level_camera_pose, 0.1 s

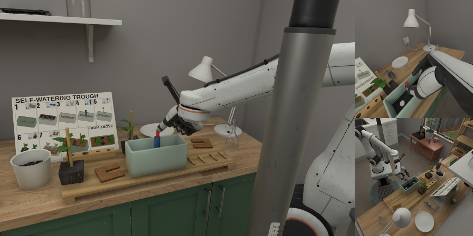R -25 348 832, -59 68 44, 60 0 80, 22, tips 21 36 176, 22 98 178, 9 62 105, -14 57 94, -30 55 85. Base. Camera 579, 2 35 94, 100 -5 0
R494587458441568544560500580022t500500500i500500500m500500500r500500500l500500500 B500500500

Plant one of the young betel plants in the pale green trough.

R494584458441568544560500580022i499499500
